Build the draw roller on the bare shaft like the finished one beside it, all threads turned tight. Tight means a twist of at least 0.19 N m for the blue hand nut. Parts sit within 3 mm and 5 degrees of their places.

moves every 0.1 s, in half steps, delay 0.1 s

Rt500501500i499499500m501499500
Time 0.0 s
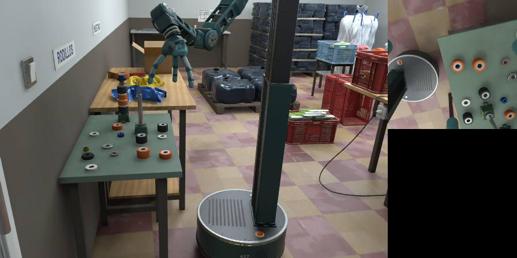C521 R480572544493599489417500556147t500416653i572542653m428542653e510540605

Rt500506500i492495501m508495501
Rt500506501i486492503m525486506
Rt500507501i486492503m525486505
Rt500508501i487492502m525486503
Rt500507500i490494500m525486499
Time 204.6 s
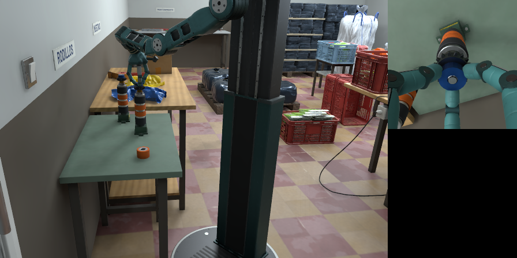C521 R432598647500600500422500437026t500478652i520512651m483510651e469542592

R502498499500528500500i468484479
R501498497500512500500i468484479
R501498497i468484479
R501498497500500500500i468484479
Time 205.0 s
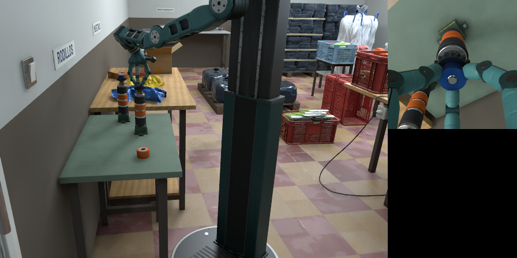C521 R432598647500600500417500444026t500478652i520512651m483510651e467537594

Ri468484479
Rt500523488i471485482m527485482
Rt500511496i486493494m513493494
Rt500499500i500500501m500500501
Ri501500500m499500500
Rt500499499i501501499m499501499
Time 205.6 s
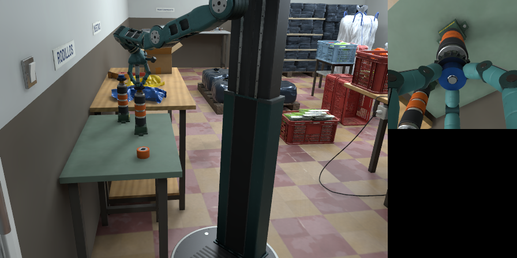C521 R432598646500600500417500444031t500475652i522512652m481511653e467537594

Rt500499499i501501499m499501499
hold
Rt500499500
hold
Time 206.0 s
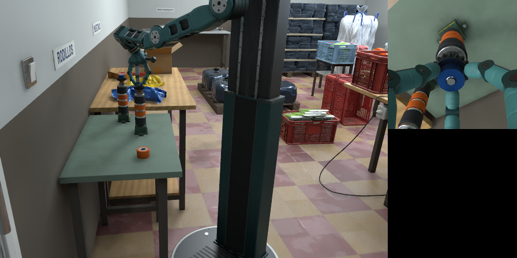C521 R432598646500600500417500444033t500474652i522513652m479512652e467537594

R500500500500476500500
R500500500500442500500i499500500m501499499
R500500500500420500500
R502500499500408500500
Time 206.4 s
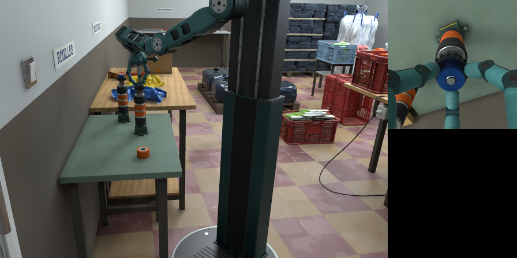C521 R432598646500600500449500414033t500474652i522513652m480512651e472548590

R502500499500400500500
R502500499500396500500
R502500499500396500500
R502500499500396500500t500501500
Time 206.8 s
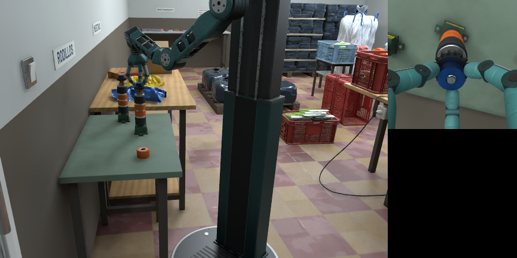C521 R432598646500600500514500401033t500473652i522513652m480511651e480560586

R501498502501408502500
R501498502501448502500
hold
hold
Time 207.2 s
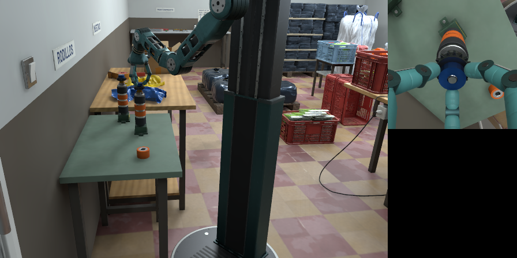C521 R432598646500600500554500416033t500474652i522513652m480512651e485563587

Rt500500501i501500501m499501501
Rt500503501i497498501m502499501
Rt500504500
Rt500505500i496497500m503498501
Rt500503499i496498498m503498499
Rt500518492i478487488m521488488
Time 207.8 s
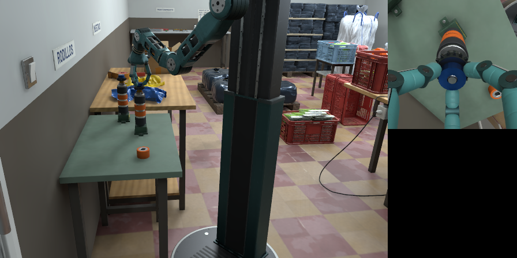C521 R432598646500600500554500416029t500476653i521512653m481511653e485563587

Rt500530482i464479472m535480472
Rt500536476i458476463m541476463
Ri459476464m540477464
R500498500500512500500m539477465
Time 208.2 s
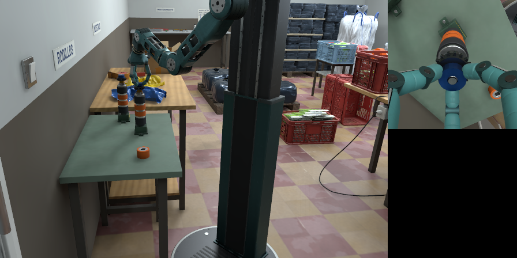C521 R432598647500600500553500415026t500479652i519511652m483510651e485563587

R499498498500530500500t500534478
R501498497500540500500
R499498498500542500500
R500498500502540499500
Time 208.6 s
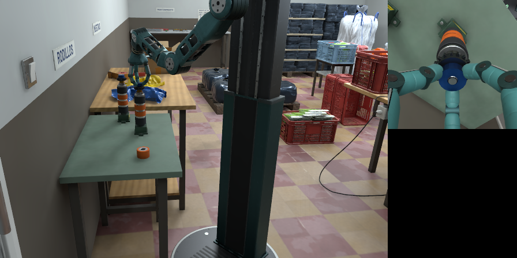C521 R432598646500600500531500405026t500479652i519511652m483510651e482562586

R502498499502540499500
R501498497500542500500
R500498500500542500500
R500498500500540500500
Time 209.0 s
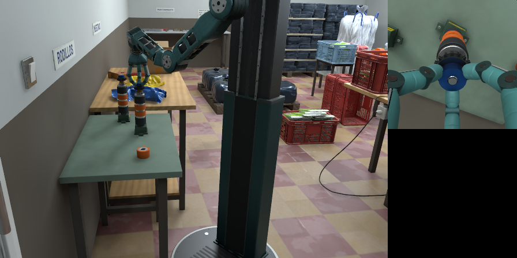C521 R432598647500600500500500400026t500479652i519511652m483510651e479559586

R501498497500540500500
R501498497500542500500
R499498498500542500500
R500498500500540500500
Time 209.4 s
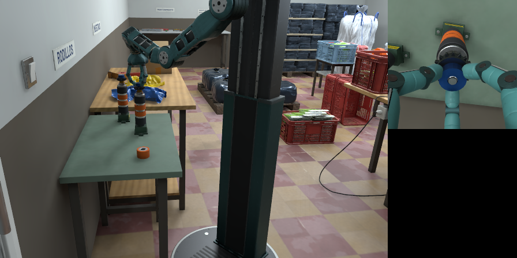C521 R432598647500600500470500405026t500479652i519511652m483510651e475555587

R499498498500540500500
R501498497500542500500
R501498497500542500500
R501498497500534500500
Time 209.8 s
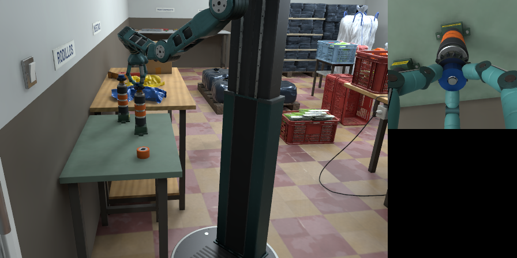C521 R432598647500600501443500418026t500479652i519511652m483510651e472549589

R501498497500524500500
R501498497500518500500
R501498497500516500500
R502498499500496500500
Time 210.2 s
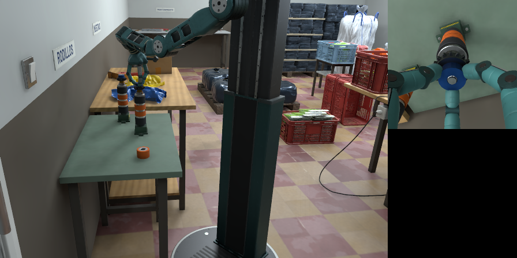C521 R431598647500600501433501426026t500477652i519511652m484509651e470545591

R504498498500490500500i459477465m538479466
Rm537479467
hold
hold
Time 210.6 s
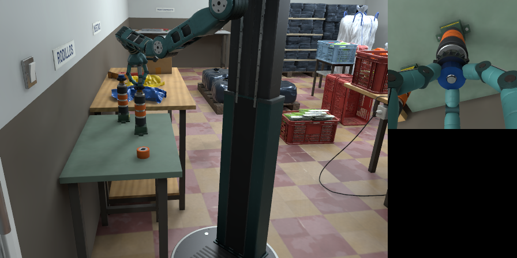C521 R432598647500600501436501423025t500477652i519511651m484509651e471547590

Rt500520491i477486487m521488487
Rt500499500i499500500m501500500
Ri501500500m499500500
Rt500499500i501501500m499501500
Rt500499499i501501499m499500499
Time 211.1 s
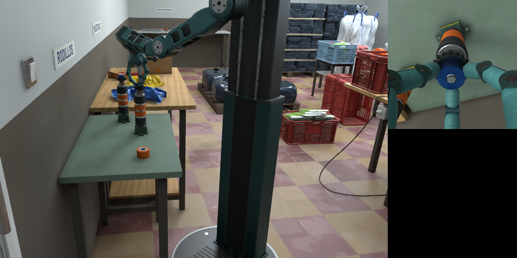C521 R432598646500600501436501423031t500474652i521512652m482511652e471547590

Rt500498499i502501499m499501499
Rt500493500i506503500m492504500
Rm491505501
Rt500497501m492505501
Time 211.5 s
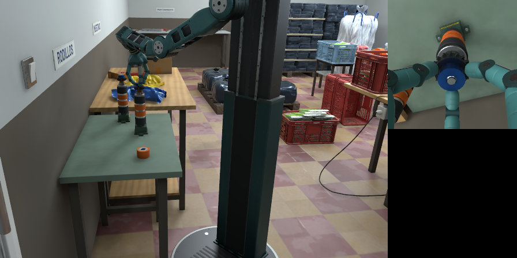C521 R432598647500600501436501423042t500468652i525515652m476514652e471547590

R500500500m496502500
R500492500m499500500
R500476500
R500464500
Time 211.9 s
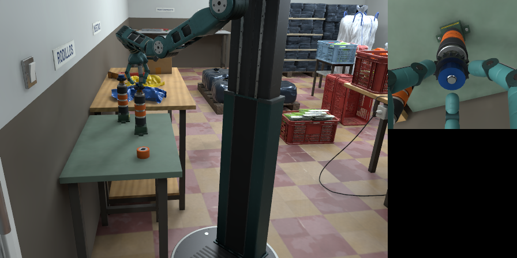C521 R432595647500600501436501423046t500468653i527515652m472516652e471546590

R500460500
R500468500
R500484500
hold
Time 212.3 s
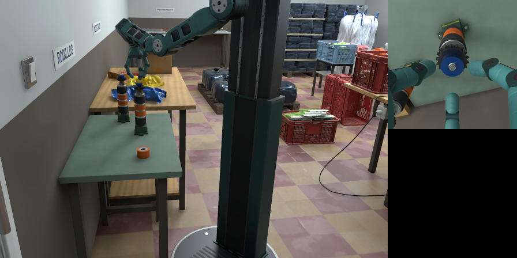C521 R432589647500600501436501423046t500468653i527515652m472516652e470545591

hold
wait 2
R508492488506500504500t500494500i506503501m495503501
R518486477512500508500t500489500i510506501m491505501
R532490462519500514500t500484500i514508500m486508500
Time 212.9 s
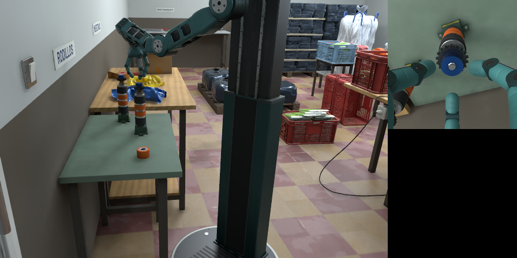C521 R434588645497600505436502423056t500463653i531518653m469518653e472551588

R541496454522498517500t500485500i514508500m486508500
R551498446524498520500
R556492439525500524500
R558490436525500524500
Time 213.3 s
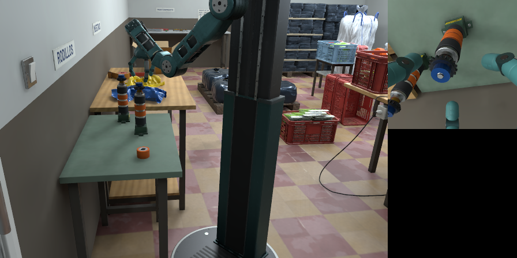C521 R442587635484597521436506423085t500449653i544525653m456525653e485571575

R555492440524500525500
R544494451519500520500
R533494466513500514500
R518494481508500508500
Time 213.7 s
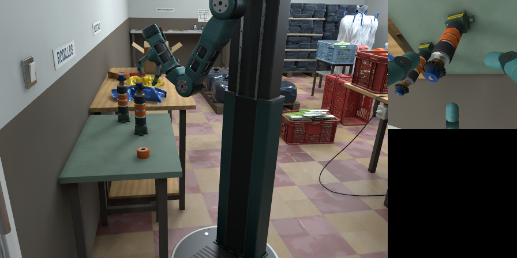C521 R453585624468588536435507424087t500448653i545526653m455526653e499582563

hold
hold
hold
hold
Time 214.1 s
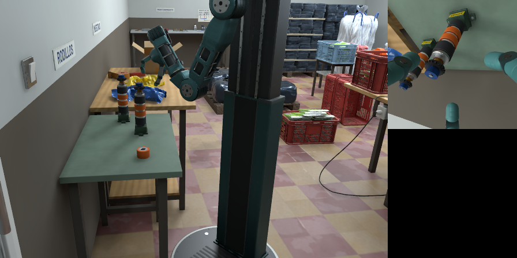C521 R454584623466586538435507425087t500448653i545526653m455526653e500583562

R502500499
hold
hold
R500502500
hold
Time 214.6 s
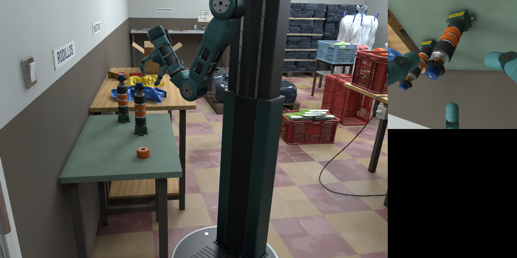C521 R454584623466586538435507425087t500448653i545526653m455526653e500583562

hold
hold
hold
hold
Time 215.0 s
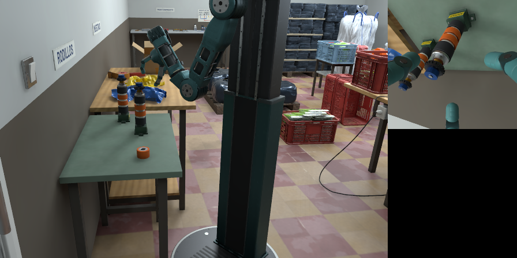C521 R454585623466586538435507425087t500448653i545526653m455526653e500583561

hold
hold
hold
hold
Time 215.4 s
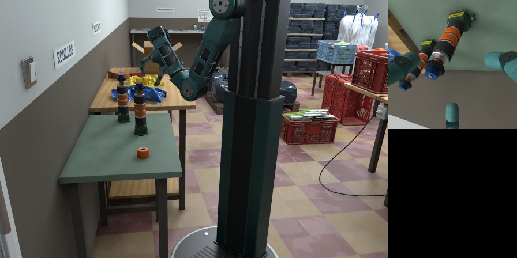C521 R454585623466586538435507425087t500448653i545526653m455526653e500583561

done
